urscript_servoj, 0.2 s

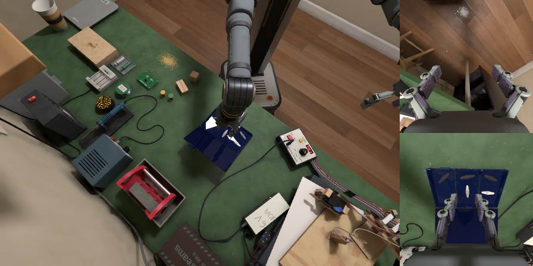R joints 34 14 55 13 -89 35, 575 -335 56, 0 2 -100, 69 73 1, 41. L joints 21 0 79 0 -101 0, 532 216 81, 0 0 -100, 0 100 0, 106. Torso joints 763. Camera 810 -450 655, -35 4 -94, 7 100 1
servoj([0.5853, 0.2419, 0.9527, 0.2197, -1.5523, 0.6164]) # right
rq_move(157) # right
servoj([0.3751, -0.0006, 1.3864, -0.0014, -1.7607, -0.0001]) # left
rq_move(0) # left
set_torso([0.763])

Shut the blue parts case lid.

servoj([0.6289, 0.2966, 0.9117, 0.3445, -1.5937, 0.7603]) # right
rq_move(96) # right
servoj([0.3758, -0.0008, 1.3850, -0.0019, -1.7599, -0.0001]) # left
